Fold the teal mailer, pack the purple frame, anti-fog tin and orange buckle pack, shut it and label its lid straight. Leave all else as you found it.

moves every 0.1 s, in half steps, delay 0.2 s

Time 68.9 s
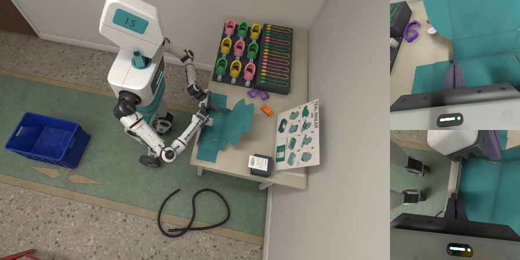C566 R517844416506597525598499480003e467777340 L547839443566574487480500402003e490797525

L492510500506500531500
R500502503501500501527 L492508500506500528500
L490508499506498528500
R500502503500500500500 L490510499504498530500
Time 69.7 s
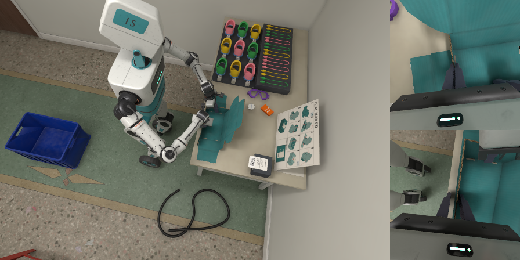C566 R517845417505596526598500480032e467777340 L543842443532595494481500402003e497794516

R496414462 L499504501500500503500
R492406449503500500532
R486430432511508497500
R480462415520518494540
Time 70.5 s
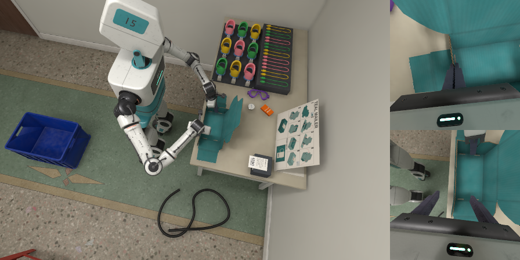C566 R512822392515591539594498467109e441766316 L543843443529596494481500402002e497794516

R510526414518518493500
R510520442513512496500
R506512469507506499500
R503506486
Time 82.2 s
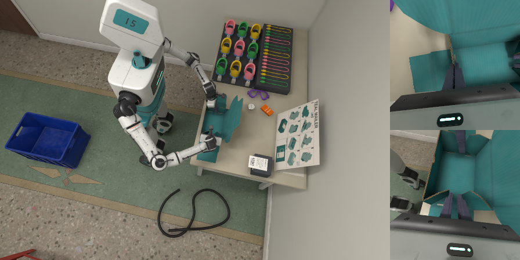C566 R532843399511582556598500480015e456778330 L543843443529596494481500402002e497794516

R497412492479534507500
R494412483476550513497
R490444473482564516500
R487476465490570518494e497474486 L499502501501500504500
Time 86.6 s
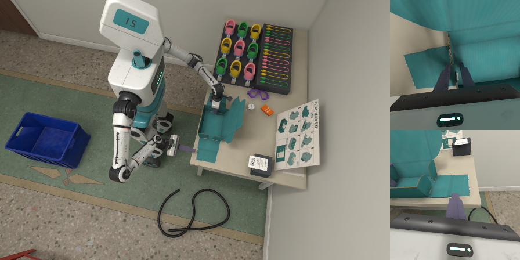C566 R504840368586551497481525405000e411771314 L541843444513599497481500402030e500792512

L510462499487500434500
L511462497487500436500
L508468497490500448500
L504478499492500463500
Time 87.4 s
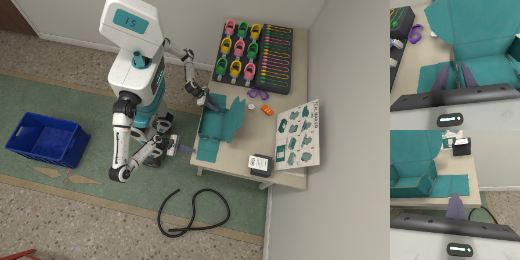C566 R504841368586551497482525405000e411771314 L544832444571568485480500402039e488797528

hold
hold
L497504503506498525509e524488487
L493510504510500547497
L497520500506502534500
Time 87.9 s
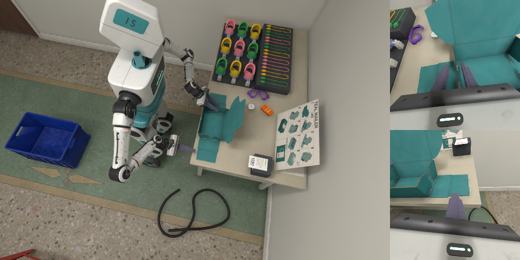C566 R504841368586551497481525405000e411771314 L544833444570570486480500402039e490796527

L504530499501500513493
L504522496
L500508494500500500493
hold
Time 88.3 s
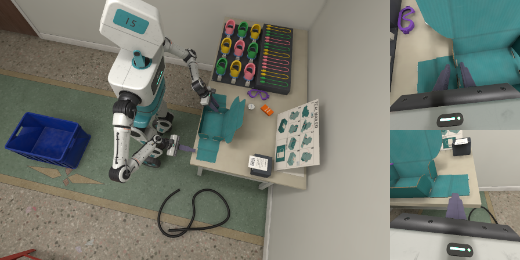C566 R504841368586551497481525405000e411771314 L544837444555583489480500402032e492796524

L500500500500500500493
hold
L500500500500500500493
hold
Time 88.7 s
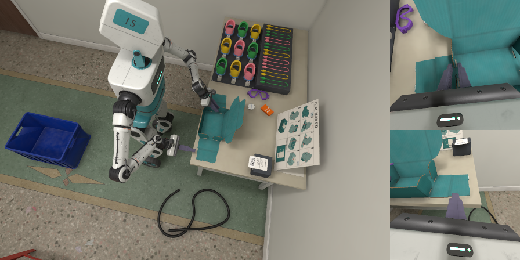C566 R504841368586551497481525405000e411771314 L544837444555583489480500402018e492796523

L500500500500500500496
hold
L500502500500500500497
L500504500501500507500
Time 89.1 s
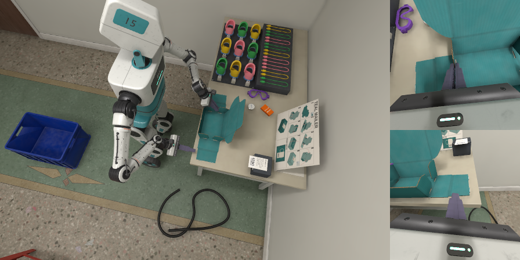C566 R504841368586551497481525405000e411771314 L544837444555583489480500402003e492796523

L497508500504500516500
L494516503506500523500
L493520501506500528500
L492522503507500533504
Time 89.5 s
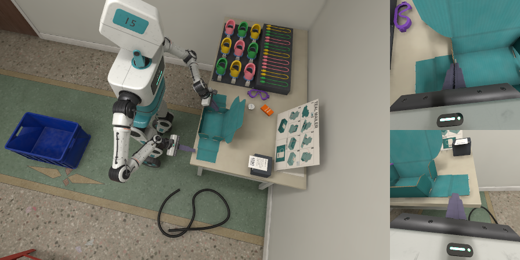C566 R504841368586551497481525405000e411771314 L543838444549587490480500402002e494795521

L493524504507500535500
L493526504507500533500
L493528501507500533500
L492528503507500533500
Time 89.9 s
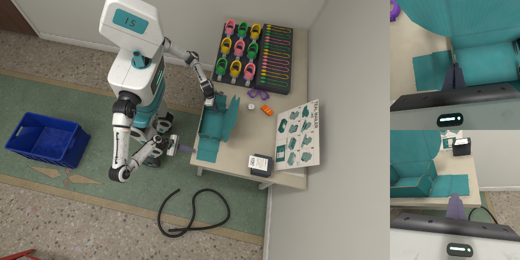C566 R504841368586551497481525405000e411771314 L542840444528596494480499402003e498793516

L492528503506500531500
L493526504504500527500
L494522503504500518500
L497528503503500511500
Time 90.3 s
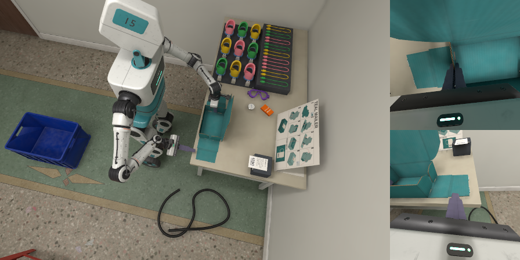C566 R504841368586551497481525405000e411771314 L541844444507600498480500402003e501791509

L499534501
L499528501
hold
hold
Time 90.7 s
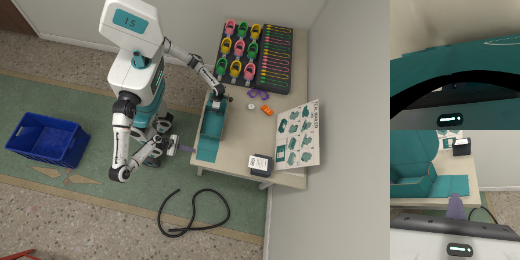C566 R504840368586551497482525405000e411771314 L540846444501600500480500402003e501791508

L500516503500498503506
L500508503
L500502503
L500496503
hold
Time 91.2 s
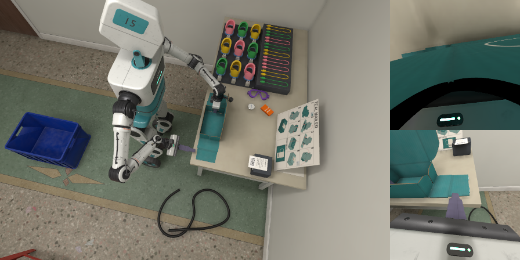C566 R504841368586551497481525405000e411771314 L540846444501600500481500402003e501791508

L501496499
Le504494504
hold
hold
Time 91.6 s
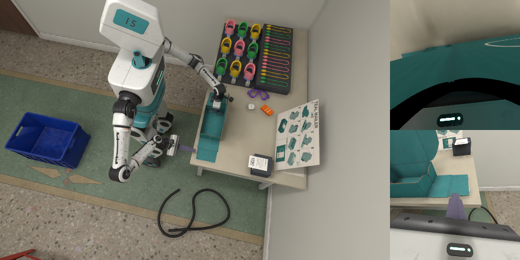C566 R504841368586551497481525405000e411771314 L540845444500600500481500402003e502790508

hold
L500500500500502500509
hold
L500500500
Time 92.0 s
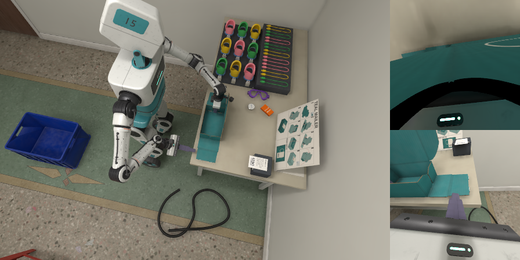C566 R504841368586551497481525405000e411771314 L540845444500600500480500402003e502790508

hold
hold
hold
hold
L500500500499500499507
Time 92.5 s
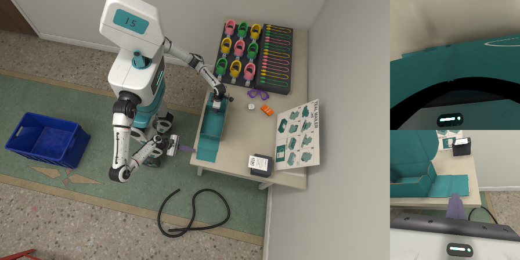C566 R504841368586551497481525405000e411771314 L540845444500600500480500402003e502790508

hold
hold
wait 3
R513472510 L500504500500500500509
R530442524503500500500 L500508500
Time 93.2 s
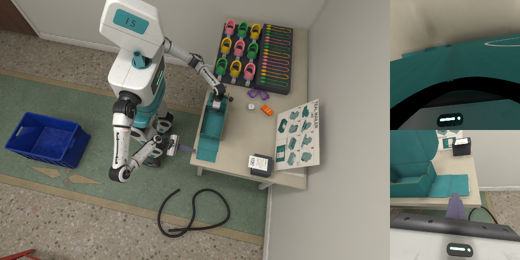C566 R504841368586551497481525405000e411771314 L540845444500600500480500402003e502790508

R551424543508498506500e542496497 L500512500
R566424558516496513500e566500502 L500514503
R580446575527490521500e583502507 L500518503
R586472584535488527500 L500522503
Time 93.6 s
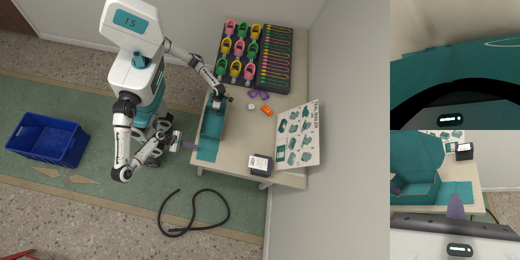C566 R512828375585553500482529406000e420771314 L540846444501600500480500402003e502790508

R587498591530490524500
R586522592518494516500
R582542588510496507500e592548567
R575552578e578544569
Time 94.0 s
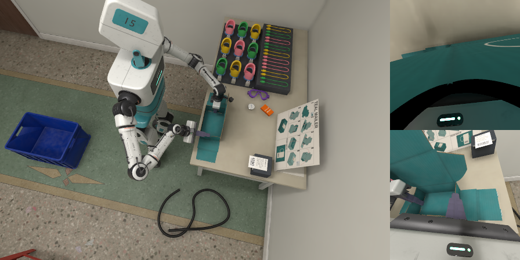C566 R531823394574564518482545412000e442776321 L540846444501600500480500402003e502790508

R556546554
R538534527
R523520506
R514510500
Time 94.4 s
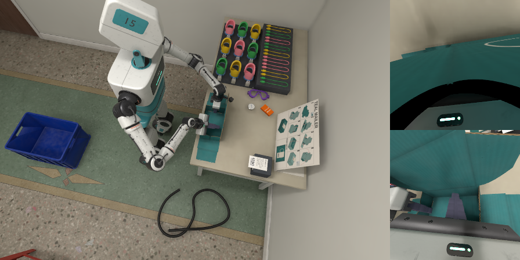C566 R545832408573565521483547414000e454783333 L540846444501600500480500402003e502790508

R511504497
R510502496
R510500496
hold
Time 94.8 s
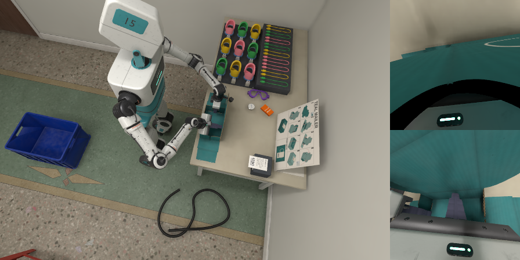C566 R548833409573565521483547414000e455783334 L540846444501600500480500402003e502790508

L499524504
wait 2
L499526504500500500509
R507500496 L499528504
R510498496
R510498496
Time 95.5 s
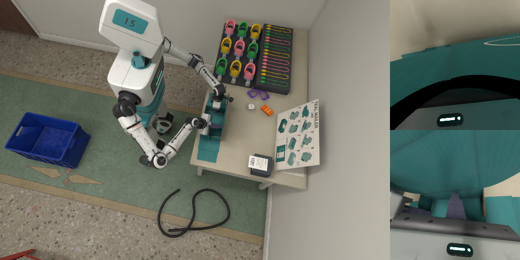C566 R548833409573565521483547414000e455783334 L541846444501600499480500402003e502790508

R510498496
hold
R508500494
hold
